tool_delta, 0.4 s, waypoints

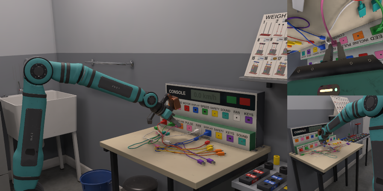R 163 445 1578, 68 68 26, -35 0 94, 15. Camera 531, -1 18 98, 100 4 0

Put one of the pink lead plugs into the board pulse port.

R497511527480497481485
